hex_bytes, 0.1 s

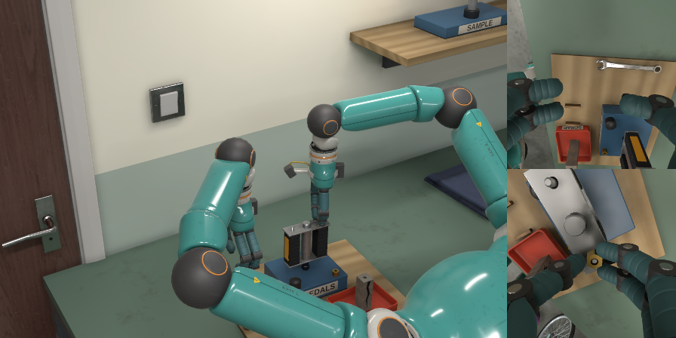R 139 906 1400, 0 100 -1, -3 1 100, 10, tips 0 -14 145, 12 12 146, -12 13 147. L -44 880 1201, -1 100 -1, -44 0 90, 46, tips 0 32 129, 12 -31 131, -12 -31 131. Base. Camera 1962, -1 49 87, 100 1 0

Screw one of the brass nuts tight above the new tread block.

80980180380180B7F2F9A80080080080082E801800800800800800800800800800A27800800800800800800800800800800800800
